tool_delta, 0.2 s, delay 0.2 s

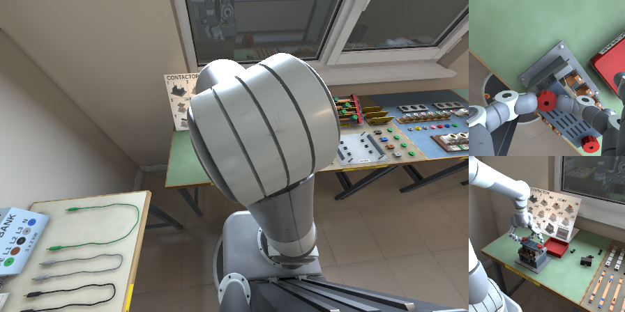R -57 569 438, 0 100 1, 59 0 80, 20, tips 0 -24 158, 30 98 175, 0 20 160, -30 95 176. Base. Head -3 56. Camera 701, 0 83 56, 100 0 0

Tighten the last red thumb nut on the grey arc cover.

R501499500501500409505t500497500i500501500m500502500r500501500 B500500500
